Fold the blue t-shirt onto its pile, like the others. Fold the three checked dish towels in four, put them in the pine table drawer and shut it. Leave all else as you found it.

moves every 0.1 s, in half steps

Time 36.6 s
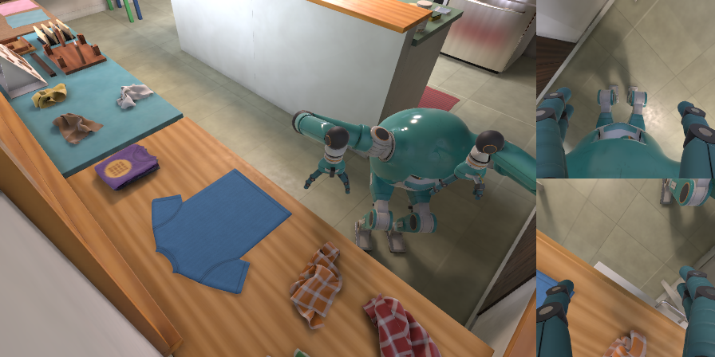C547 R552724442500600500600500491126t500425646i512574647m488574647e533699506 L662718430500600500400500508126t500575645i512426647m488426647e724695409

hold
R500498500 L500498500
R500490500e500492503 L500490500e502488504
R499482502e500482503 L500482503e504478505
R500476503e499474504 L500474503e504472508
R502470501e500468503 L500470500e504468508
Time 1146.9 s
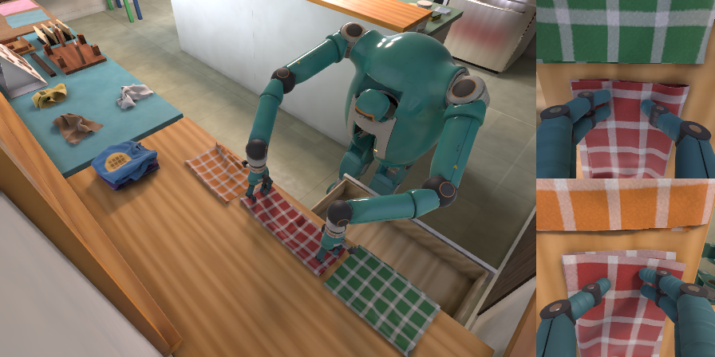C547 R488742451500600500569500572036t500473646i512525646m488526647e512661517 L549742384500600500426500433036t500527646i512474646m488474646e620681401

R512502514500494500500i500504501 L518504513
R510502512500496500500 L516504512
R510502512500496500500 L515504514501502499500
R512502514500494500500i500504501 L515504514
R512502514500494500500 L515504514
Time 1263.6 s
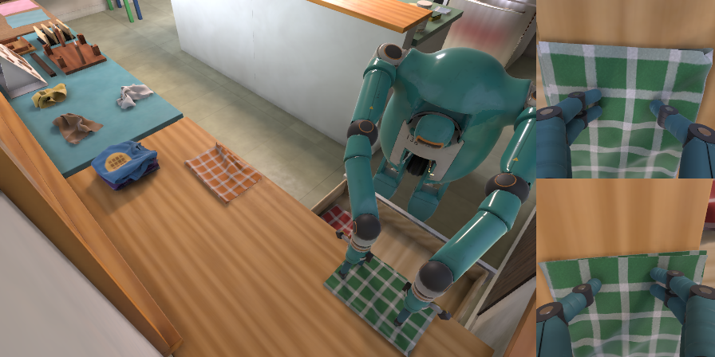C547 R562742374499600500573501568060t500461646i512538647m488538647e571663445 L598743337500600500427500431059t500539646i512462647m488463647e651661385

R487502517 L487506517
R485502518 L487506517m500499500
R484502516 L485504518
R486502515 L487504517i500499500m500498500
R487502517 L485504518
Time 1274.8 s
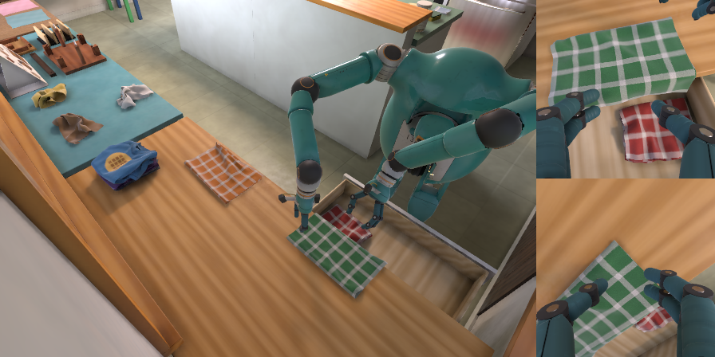C547 R524728409496600496496503600044t500469645i512530647m488530647e529650483 L575729413451578460451514586064t500541646i512460647m488460647e633624403

R494500497501488502500t500501500i500498500 L496508516481526495500m500499500
R495500496501488502500m500499500 L496508514481526495500e482498529
R495500496500488500500m500498500 L495508515482526497500e482500529
R494500497500488500500 L496508516482526497500
R495502499500488500500t500501500i500499500m500499500 L496508516482526497500t500501500i500499500
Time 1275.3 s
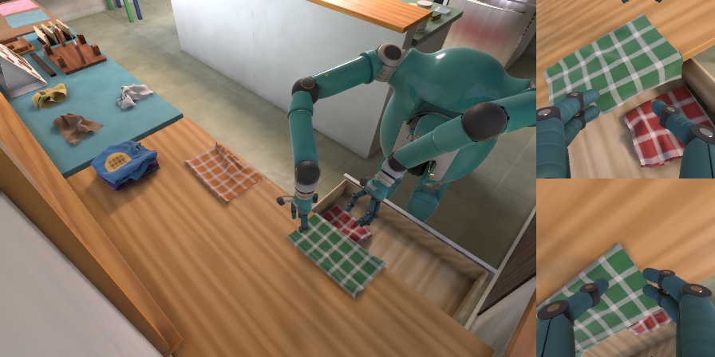C547 R522728408496600497485503599041t500470646i512529647m488529647e529650482 L574731417444573460474531592064t500541646i512460647m488460646e629624410

R496500498500486500500 L495508515482526497500
R494500497501486502500i500498500m500499500 L493510516481526495500
R494500497501486502500i500499500 L490510515478524494500
R494500497500484500500 L491510517475522496500t500501500i500499500m500499500
R496500498500484500500 L491510517475522496500
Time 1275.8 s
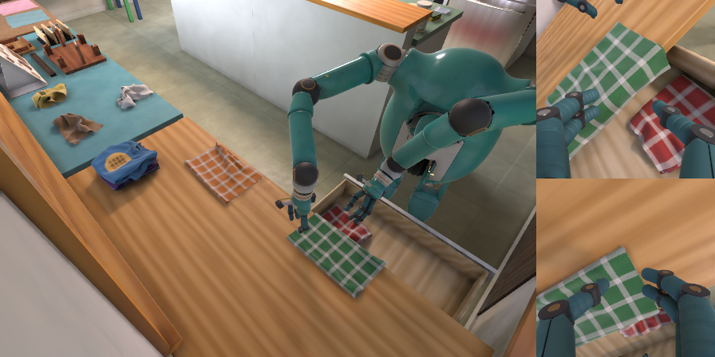C547 R521728408496600497471502596039t500471646i512527647m488528647e530650481 L572734421438567460497550587065t500542646i512459647m488460646e624627418

R496502498501484502500t500501500m500499500 L491512517474520495500e484520535
R494502497499482503500 L491514517472520496500e486528524
R494502497500482500500i500499500 L491516517473520497500i500499500m500499500e490536515
R494502497500484500500 L490516518472520496500e493536509
R495502496501484502500t500501500i500498500m500499500 L490514518472520496500e496536509
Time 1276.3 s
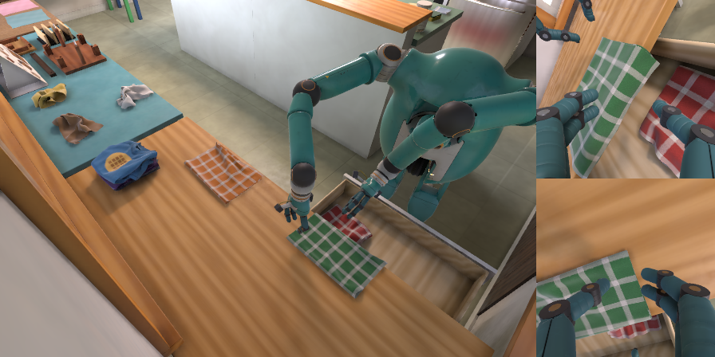C547 R519728407495600496456502590038t500472646i512527647m488527647e530651480 L569737426432559456515570570067t500543646i512458647m488459646e621634424

R496506498501482502500i500499500 L491518519475522496500e496538509
R496504498500482500500 L489518516473522497500t500501500i500499500m500499500e496538509
R496504498500484500500 L490520518472520496500e498540508
R495504496501484502500t500501500i500499500m500499500 L490518518474520495500e500540507
R495502496501482502500 L488518519474520495500e500538507
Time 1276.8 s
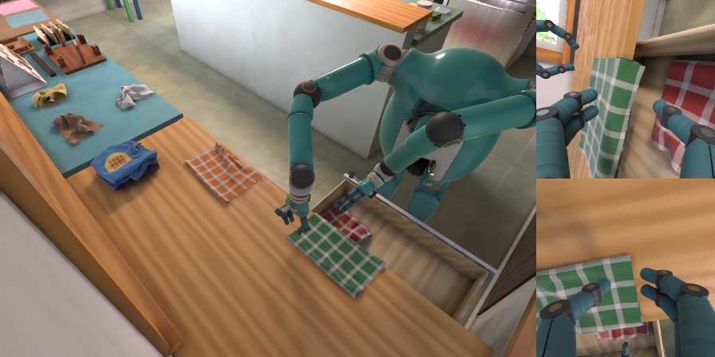C547 R518729406495600496442500582036t500473646i512526647m488526647e531651479 L566742430426551456530584545068t500543646i512458647m488458646e620645427

R495504499501482502500 L489520516473520497500t500501500m500499500e500540507
R495504499500482500500 L487522517473522497500e502540508
R494502497500484500500 L486518515475520496500e504534507
L493512511485512497500e502520503
hold
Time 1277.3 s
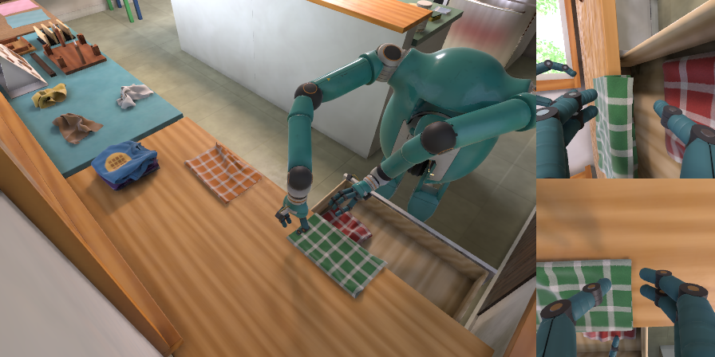C547 R517730405495600496431500573035t500473646i512525647m488526647e531652478 L563747435420544458539590520069t500544646i512458647m488457646e621654429

hold
hold
hold
hold
L500502500
L503502501
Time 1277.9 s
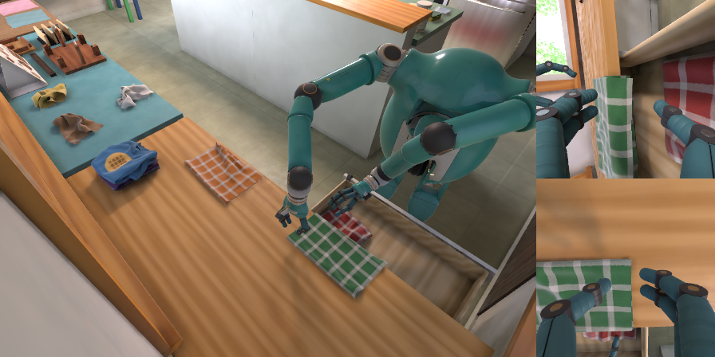C547 R517730405495600496432500573035t500473646i512525647m488526647e531652478 L563747434420543458539590520069t500544646i512458647m488457646e621654428

L503502501
hold
hold
R500514496502498499500
R498526489502498496500
R500530488504500495500
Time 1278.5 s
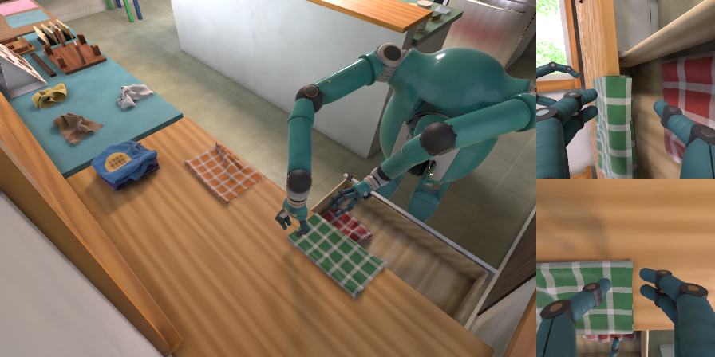C547 R517733404497600497431500572035t500473646i512525647m488526647e533654476 L563747435420544458539590520069t500544646i512458647m488457646e621654428

R499526491502500496500
R498526497502500496500
R497524499
R499522498502500499500
R499520498
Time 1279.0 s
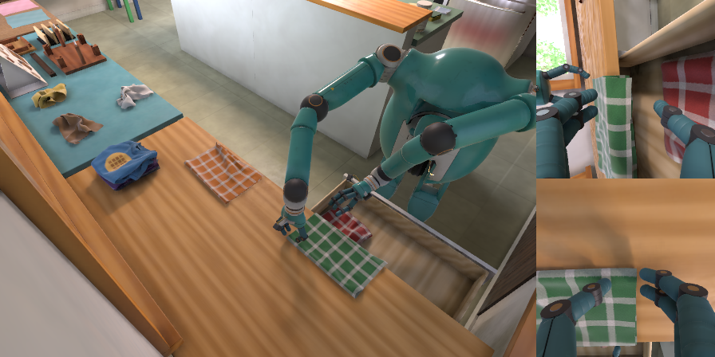C547 R516740403500600500431500573035t500473646i512525647m488526647e536659472 L563747435420544458539590520069t500544646i512458647m488457646e621654428

R500512500
R500504500
hold
hold
R500502500
R500504500
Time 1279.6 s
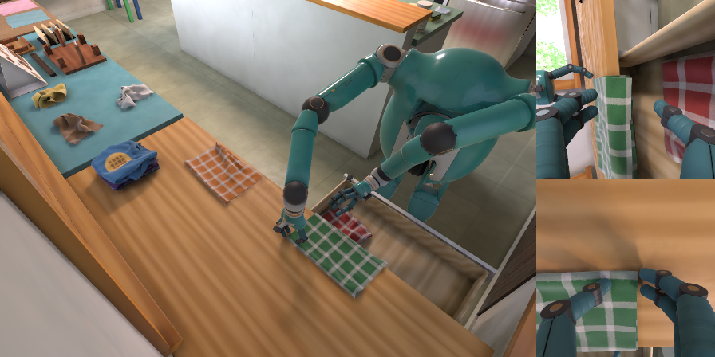C547 R516742403499600500431500573035t500473646i512525647m488526647e537660471 L563747435420543458539590520069t500544646i512458647m488457646e621654428

R500504500
R500504500
R500506500
R500506500
R500508500
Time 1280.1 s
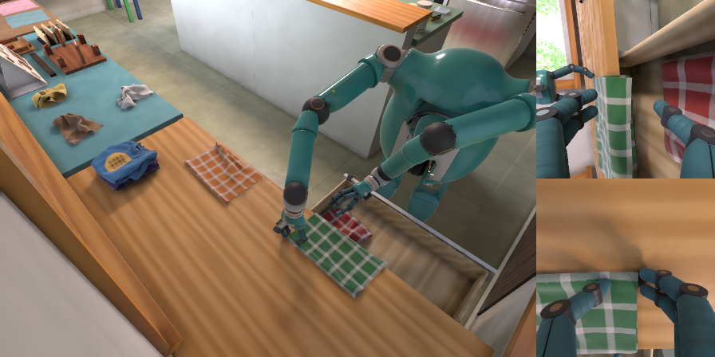C547 R516742403499600500431500572035t500474645i512525647m488526647e537661471 L563747435420543458539590520069t500544646i512458647m488457646e621654428

Ri500501499
R500506500t500502499i500497499m500498499
Rt500508498i500492498m500493498
Rt500516495i500487497m500488497
Rt500522491i500483494m500483494
Rt500522490i500482494m500482494
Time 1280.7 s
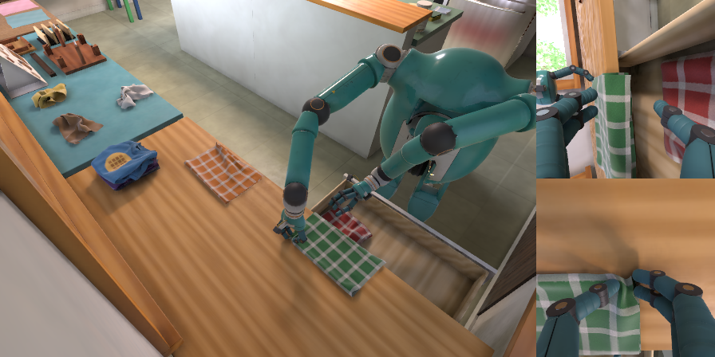C547 R516743403500600500431500572009t500488641i512513643m488515643e537661471 L563747435420544458539590520069t500544646i512458647m488457646e621654428

Rt500512496i500489497m500489497
R500502500t500500502i500498501m500497501
Rt500496505i500501503m500500502
R500504500t500495504i500503502m500502502
R500504500t500495503i500503502
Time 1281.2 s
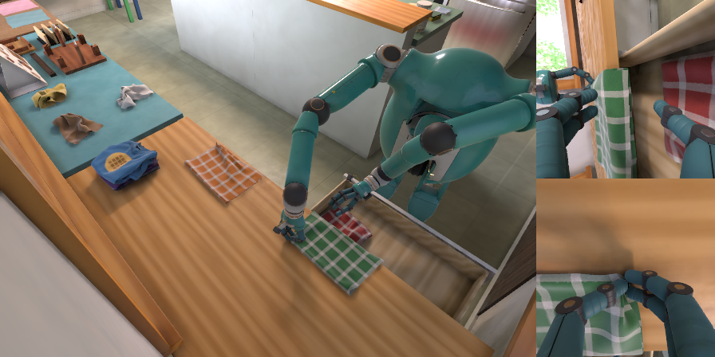C547 R516743403499600500431500573000t500494640i512507643m488508643e538661471 L563747435420543458539590520069t500544646i512458647m488457646e621654428

Rt500495503m500503502
Rt500494504i500503502m500503502
R502506499m500503502
Rt500492504i500505502m500505502
Rt500489503i500508501m500507501
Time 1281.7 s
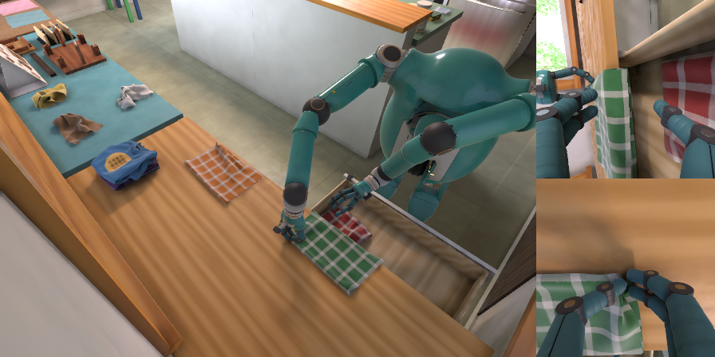C547 R516743403499600500431500573002t500492642i512510645m488511645e538661471 L563747435420543458539590520069t500544646i512458647m488457646e621654429

R500506500t500488503i500509501m500508501
R501506502t500487503i500509501m500508501
Rt500488504i500507502m500506502
R502504499t500491504i500503502m500502502
hold
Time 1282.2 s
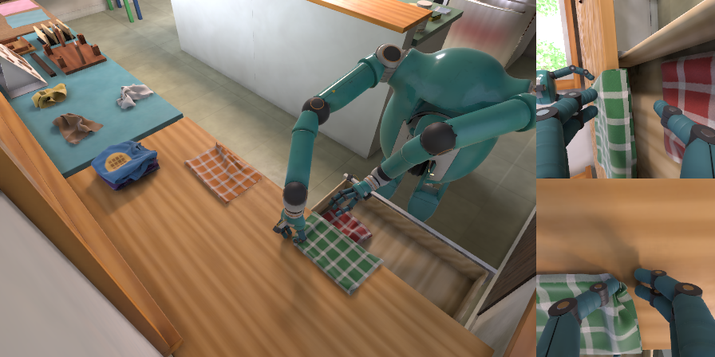C547 R516742403499600500431500573020t500483645i512519647m488519647e537661471 L563747435420544458539590520069t500544646i512458647m488457646e621654428

Rt500494503i500499501
Ri500499500m500499500
R501506502t500501500i500496499m500496499
Rt500511496i500489496m500489496
R500504500t500519492i500483494m500483494
R500504500t500521490i500484493m500483493
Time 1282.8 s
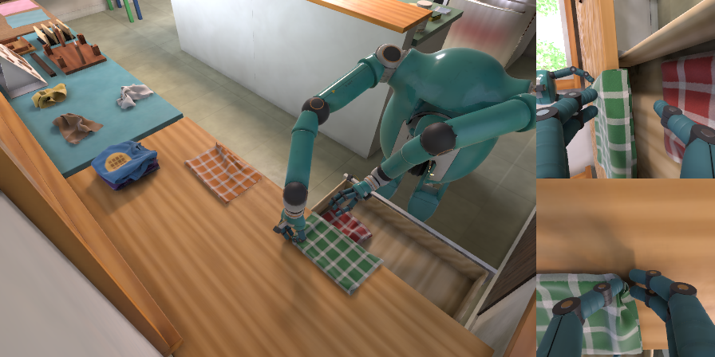C547 R516743403500600500431500573001t500491642i512510644m488509644e537661471 L563747435420544458539590520069t500544646i512458647m488457646e621654428

Rt500494503i500504502m500504502
Rt500501500i500501501m500497499
R500504500t500510495i500494498m500490496
R500506500t500513494i500490496
R500506500t500508497i500494498m500492498
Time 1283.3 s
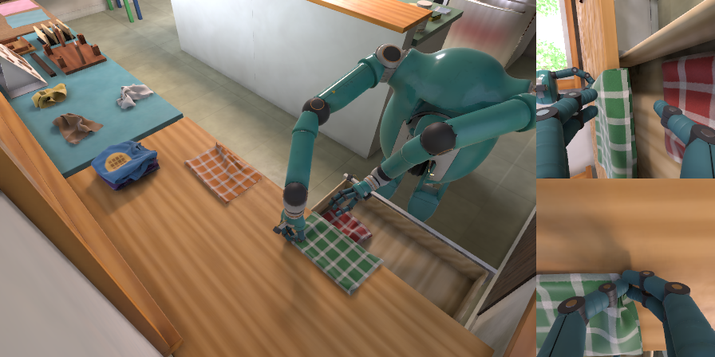C547 R516743403499600500431500572000t500495641i512504643m488507644e537661471 L563747434420543458538590520069t500544646i512458647m488457646e621654428

R501508502t500504499i500499500m500495499
Rt500501500i500501501m500497500
Rt500499501i500503502m500498500
Rt500503499i500499500m500495499
R501506502t500506498i500496499m500493498
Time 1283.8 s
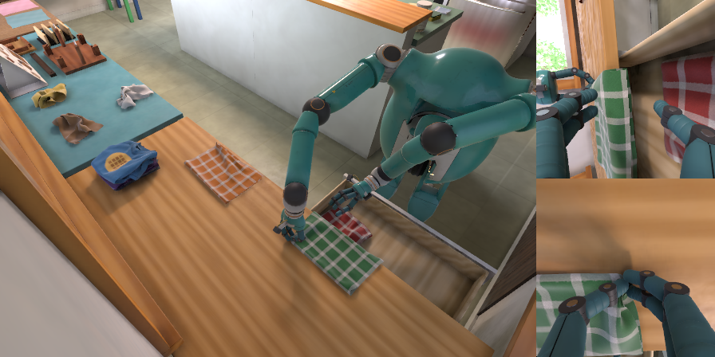C547 R516743403499600499431500573000t500495642i512505644m488508645e538661471 L563747435420543458539590520069t500544646i512458647m488457646e621654428

Rt500513493i500490495m500487494
Rt500520488i500485492m500481491
Ri500485492m500480490
Rt500520488
hold
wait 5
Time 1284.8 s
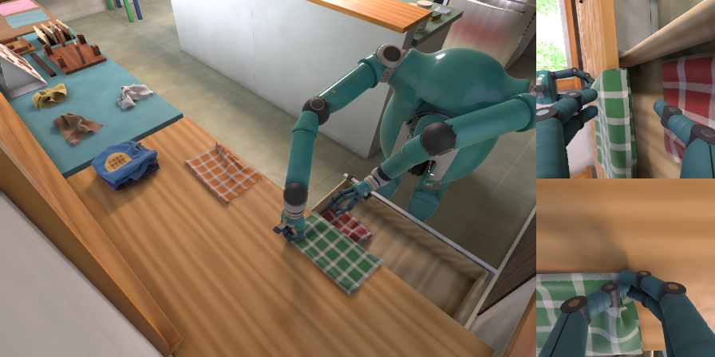C547 R516743403499600500431500572000t500497641i512501643m488508645e537661471 L563747435420543458539590520069t500544646i512458647m488457646e621654428

L491504501t500502500i500498500m500498500e504508495
L483510499t500503500i500496500m500497500e507516491
L480512498m500497500e507518489
R500504500 L480510498t500503500i500496500m500497500e506518490
L479508496500502500500e503512494
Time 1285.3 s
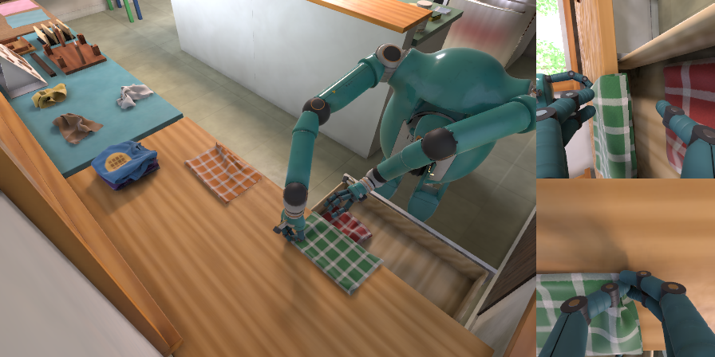C547 R516743403499600500431500572000t500497641i512501643m488508645e538661471 L558749434420543458539590520076t500547646i512453647m488454646e622658427

L480508493t500503500i500497500m500497500
L480506493m500497500
L478504494
L476504491
L474502487
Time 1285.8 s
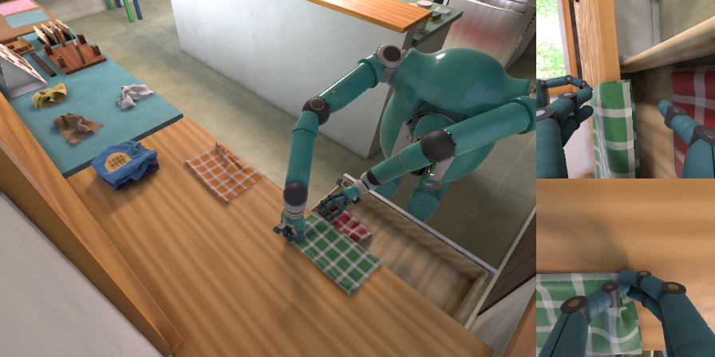C547 R516743403499600500431500572000t500497641i512501643m488508645e537661471 L553750432420543459539590520081t500550646i512451647m488451647e622660427

L471500487e506508494
L469502486e505510492
L468502482e503508498
L469502483e503508501
L472498484e503508498
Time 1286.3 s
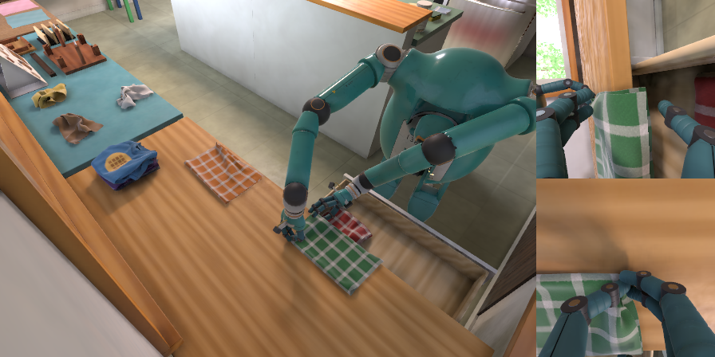C547 R516743403499600500431500572000t500497641i512501643m488508645e538661471 L544750427420543458539590520081t500550646i512451647m488451646e623663426

L477500488e504510495
L482500490
L489500493t500499500m500501500
L495500499t500494500i500504500m500504500
L498498501t500496500i500503500
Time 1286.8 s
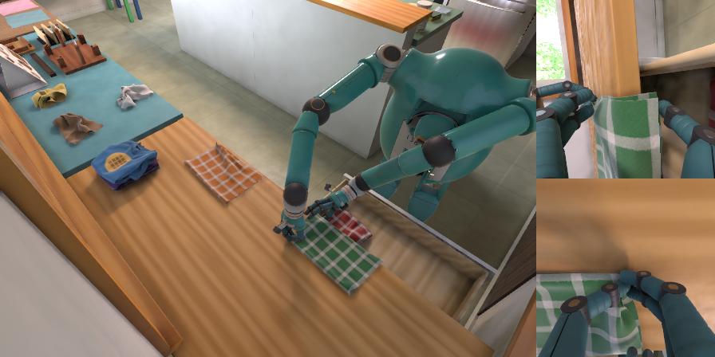C547 R516743403499600500431500573000t500497641i512501643m488508645e538661471 L541750426420544459539590520076t500547646i512453647m488453646e624664426

L500496500t500495500i500504500m500504500
L503494501t500486499i500511500m500511500
L504492502t500499500i500504500m500503500
L504490502t500500499i500501500m500501500
L505492501t500503500i500500499m500499500
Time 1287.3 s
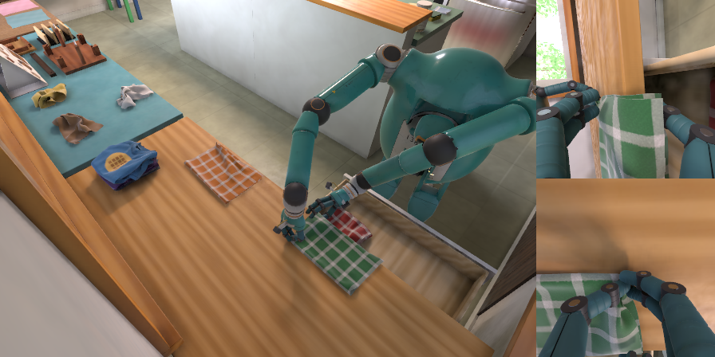C547 R516743403499600500431500573000t500497641i512501643m488508645e538661471 L542748426420544459539590520065t500541645i512459647m488459647e623662425

L508494505i500501500
L508492505t500493500i500506500m500506500
L508492505t500497500i500503500m500503500
L505492504t500494500i500505500m500505500
L505492504t500486497i500512498m500511498
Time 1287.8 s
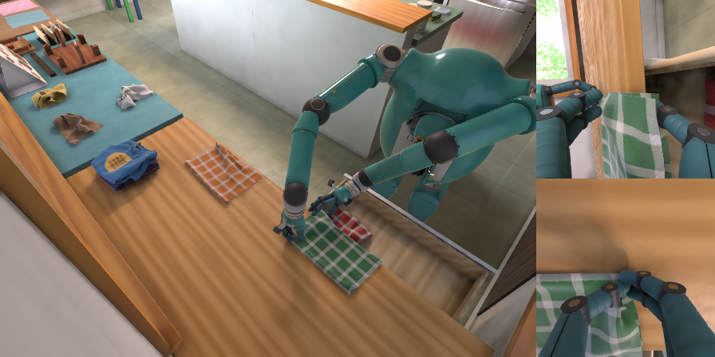C547 R516743403499600500431500573000t500497641i512501643m488508645e538661471 L543746427420544459539590520057t500537645i512463646m488463647e623660425

L504492502t500497500i500502500m500502500
L504492502t500490498i500508499m500508499
L505492504t500504502i500498501m500500501
L506492506t500502501i500501501m500502501
L506492506
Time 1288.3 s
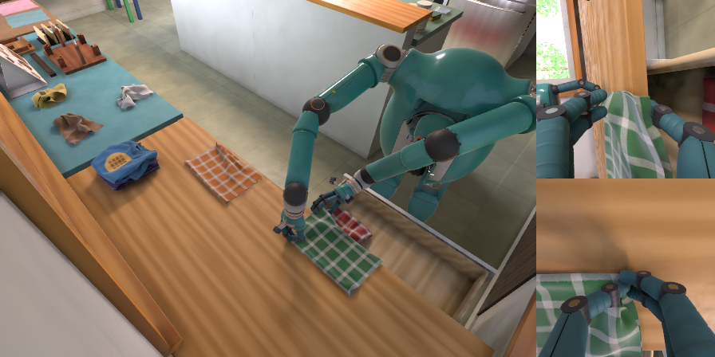C547 R516743403499600500431500573000t500497641i512501643m488508645e538661471 L545744429420544459539590520044t500531645i512469647m488469647e622657424

L505492504t500499500i500500501m500500501
L504494502t500495499i500503499m500503499
L504496502t500497500i500503500m500503500
L501494502t500494499i500506499m500507499
L501494502t500499500i500503500m500503500
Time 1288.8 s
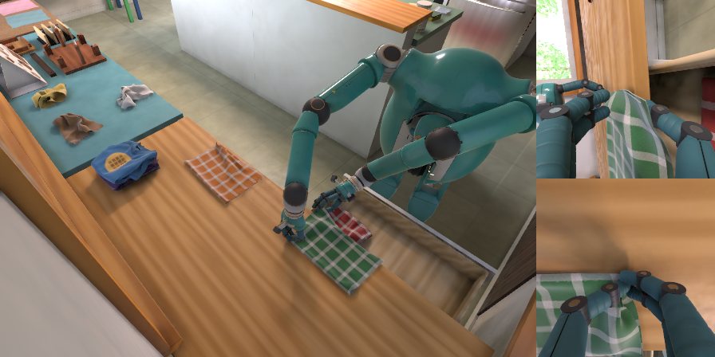C547 R516743403499600500431500573000t500497641i512501643m488508645e538661471 L546742430420543459539590520035t500526645i512474646m488474646e622655424

Lt500494499i500505499m500505499
L503498501t500501501i500500501m500499500
hold
Lt500503501
hold
Li500500499
hold
Lt500497500i500503500m500503501
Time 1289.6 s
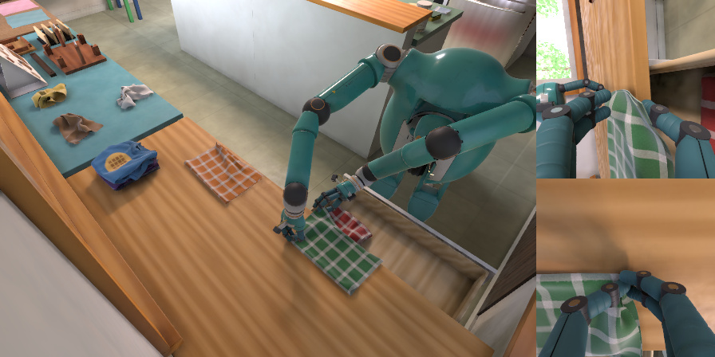C547 R516743403499600500431500573000t500497641i512501643m488508645e538661471 L546741430420543459539590520035t500527646i512475646m488474646e622654424

L500502500t500493498i500505499m500504499
L500504500t500497500i500503500m500503500
L500506500t500496499i500503499m500503499
Lt500489497i500509498m500509498
L500504500501500497500t500496500i500504500m500504500
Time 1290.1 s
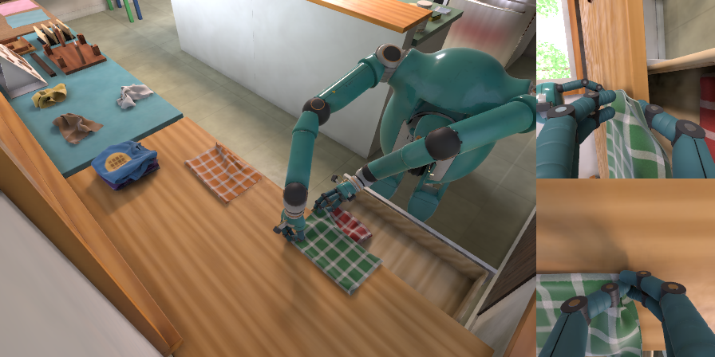C547 R516743403499600500431500573000t500497641i512501643m488508645e538661471 L546742430420544459539590520017t500516643i512482645m488481645e622655424

L502504499t500498501i500503501m500503501
L502504499t500500502i500502501m500502501
L502506499t500497501i500503501m500503501
L500506500i500504500m500504500
L500506500t500496500i500505500m500505500
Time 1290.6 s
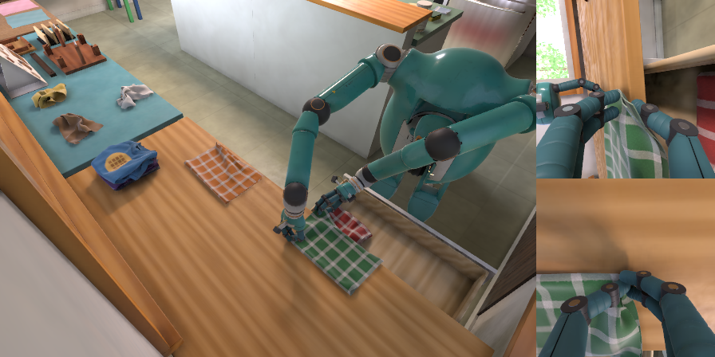C547 R516743403499600500431500573000t500497641i512501643m488508645e538661471 L547744430421545459540590520011t500514645i512486647m488485647e622656424

L501504502t500497500m500505500
Lt500492497i500506498m500506498
L500502500t500482491i500514494m500514494
Lt500474485i500520490m500520490
L500502500t500477486i500519491m500519491
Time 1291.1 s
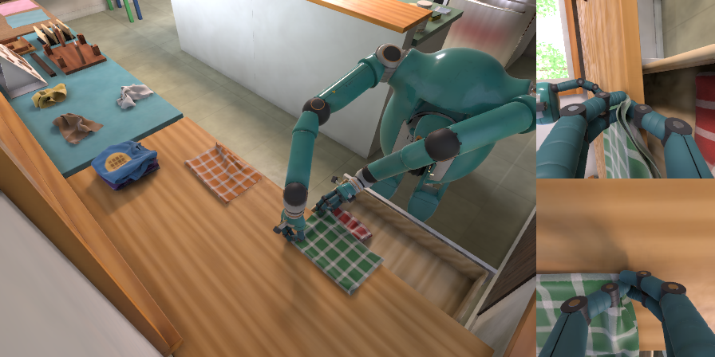C547 R516743403499600500431500573000t500497641i512501643m488508645e538661471 L547744430421544459540590520000t500505642i512493644m488492645e622656424

Lm500518491
Lm500518491
hold
hold
hold
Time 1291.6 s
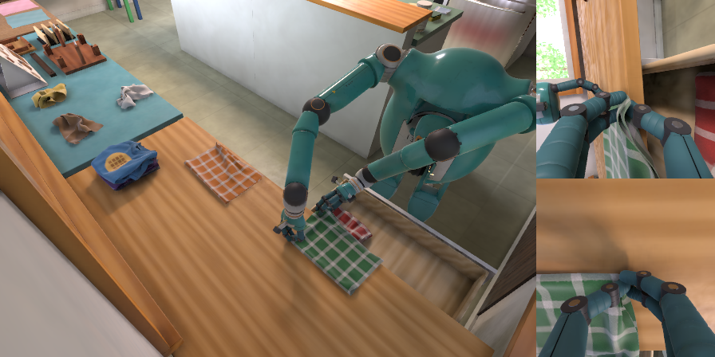C547 R516743403499600500431500573000t500497641i512501643m488508645e538661471 L547744430420544459540590520000t500504642i512493645m488493645e622656424

hold
hold
hold
hold
hold
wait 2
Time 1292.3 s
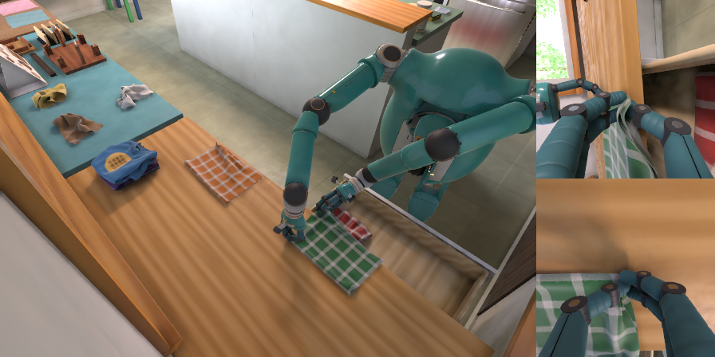C547 R516743403499600500431500573000t500497641i512501643m488508645e538661471 L547744430420544459540590520000t500504642i512493645m488493645e622656424

R502500499499500498500 L502496499511494507500
R503496498 L503492498522486513500
R505492497497500499500 L504488495527484514500m500518491e505498485
R506488494496500500500 L504488495527484514500t500478487e503492489
R507488496496500500500 L504486495525484515500i500519491e502492492
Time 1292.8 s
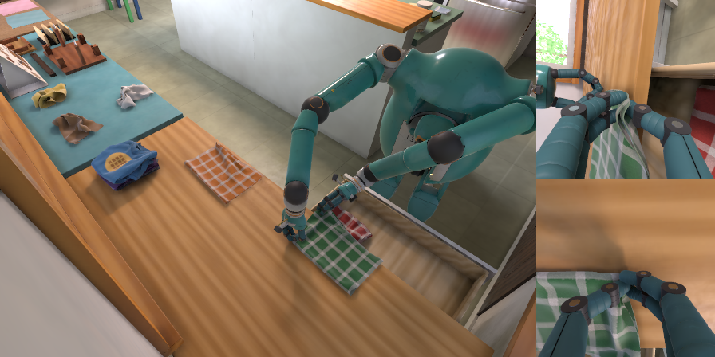C547 R517741402500600498431502572000t500497641i512501643m488508645e537660472 L548742429420544458527588540000t500504642i512493645m488493645e623656421

R507492496497500499500 L507490496524484514500e502494492
R506488494496500498500 L506488494524484514500t500478486i500519490m500519490e501490490
R508490493 L508490493527484514500e503490489
R507492496497500499500 L508488493527484514500e503490489
R508486493 L505484492524484514500e504488491
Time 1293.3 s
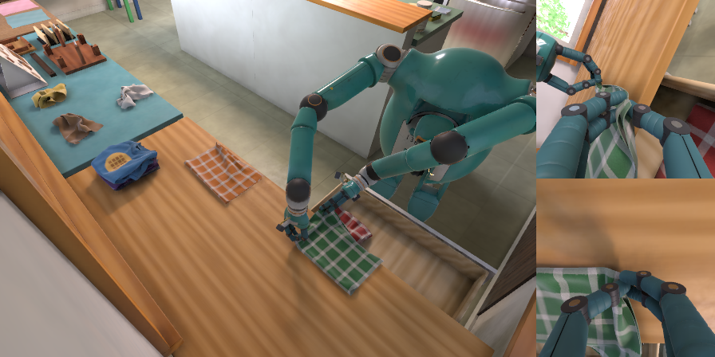C547 R519738401501600494431505572000t500497641i512501643m488508645e535658473 L549738427421543456508578563000t500504643i512493645m488493645e624653418

R508490493498500501500m500480490 L509490495524484514500e502492492
R509490492 L509490492524484516500e502492492
R509488492499500503500 L508488490524484516500e502490492
R510486489500500504500 L508486490524486516500e502488492
R510488489500500504500 L508486490523486515500e502490492
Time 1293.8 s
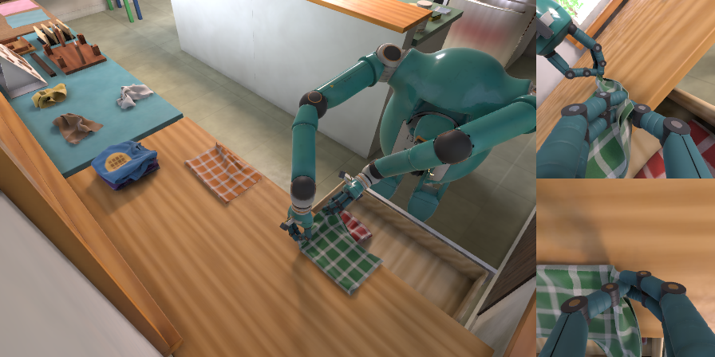C547 R521735398499600493431504572000t500497641i512501643m488507645e535656472 L552735425421542455487561578000t500504643i512493645m488493645e625651416

R511490491500500504500 L510488489523484515500e504490491
R510486489 L511486487524484516500e504490491
R512486488499500503500 L512486488524484516500e503490489
R512486488499500503500 L511486487523484515500e505490488
R512486488500500504500 L511486487523484515500e505490488
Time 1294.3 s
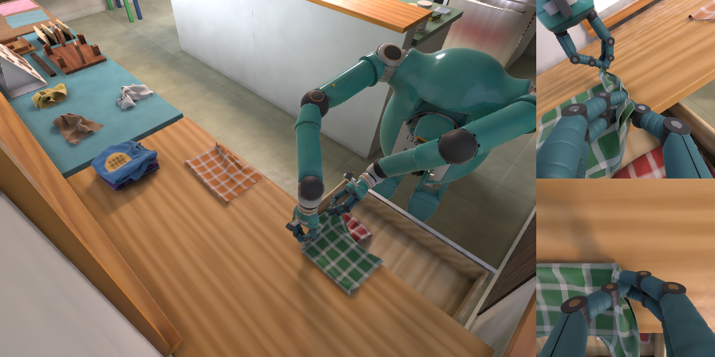C547 R524732396496600493431502572000t500497641i512501643m488507645e536654471 L555731422422541452468540586000t500504643i512493645m488494645e626648413

R512484486499500505500 L511484484524484516500e506488487
R513490487 L513488487523486515500e506492487
R507492491 L508492490512490509500e504494491
hold
R500502500 L498500501500500500500
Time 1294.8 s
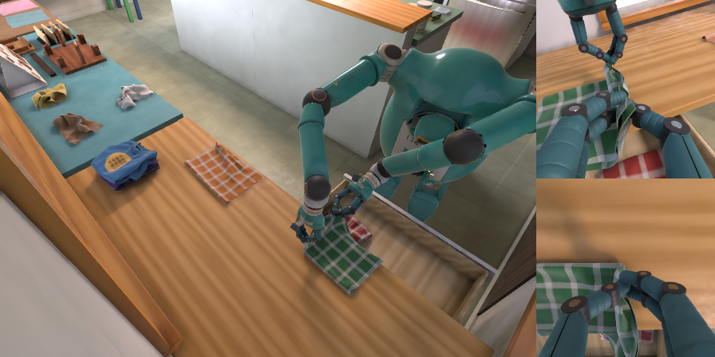C547 R527729393493600493431500572000t500497641i512501643m488507645e537652469 L557728419423540450455523586000t500504643i512493645m488494645e627646410

L498498501
hold
hold
L500502500
hold
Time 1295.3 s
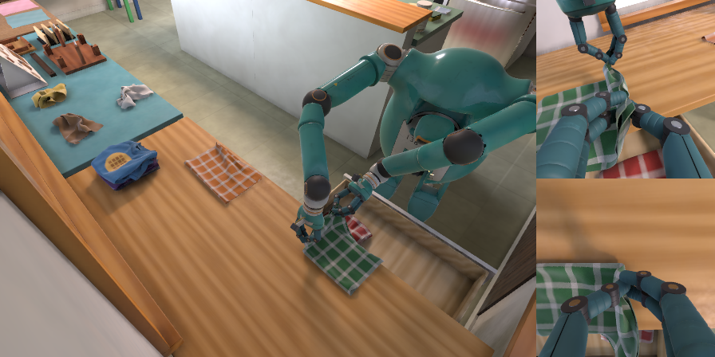C547 R527729393493600493431501572000t500497641i512501643m488507645e537652469 L557728419423540450456523587000t500504643i512493645m488494645e627646410

L500502500
hold
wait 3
R509488492499500503500 L508488490506494503500
R518478483499502505500 L516478484511490507500
R521476476499500505500 L519474477513488511500
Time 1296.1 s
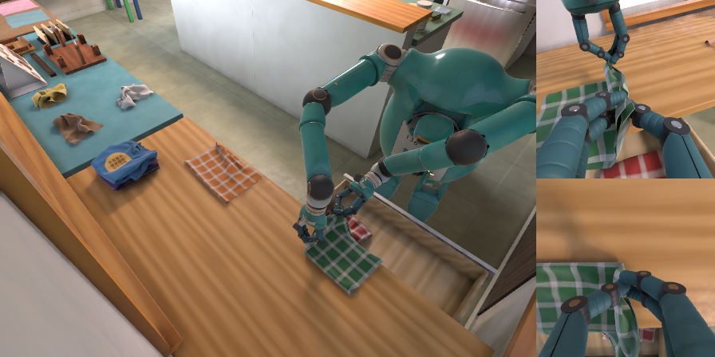C547 R528726391491599492431500573000t500497641i512501643m488507645e538651468 L559726417424540449452519586000t500504642i512493645m488494645e628644408

R522480478499500505500 L519480477513488511500e513488478
R520484479499502505500 L521484476513486511500e510488482
R522488478499500505500 L521488476512486509500e510490482
R521494476499500505500 L521492476512488509500e510492482
R521496476499500505500 L521494473512488509500i500520490e511492484
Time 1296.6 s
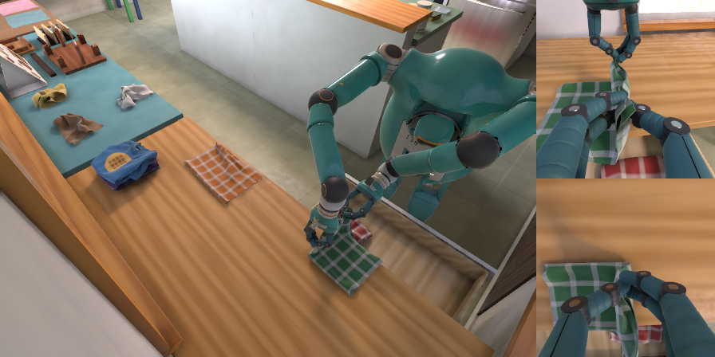C547 R534722385486599491432497573000t500497641i512501643m488507645e542649463 L564722411427539444441503581000t500504642i512493645m488494645e631641402

R522500475498500508500 L523500472513486511500e511496487
R525504476498500508500 L525506471515484514500e507500489
R527512475497500506500 L525512471515482514500e507502491
R524516474497500506500 L525514471517482513500e507504491
R522516475496502509500 L525512471515484514500e507502491
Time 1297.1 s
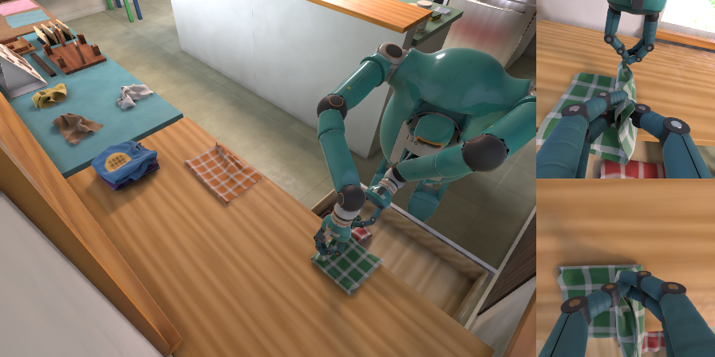C547 R540724378480597489432494573000t500497641i512501643m488507645e548650457 L571723403430539439430485570000t500504642i512493645m488494645e634641399

R523520477498500508500 L523516472515484514500e507506491
R522518478497500506500 L520516474519482517500e504506495
R518516480496500505500 L518514475520482518500e502506496
R518520483496500505500 L518518480520482518500e502508496
R516520484497500506500 L518518480519482521500e502512496
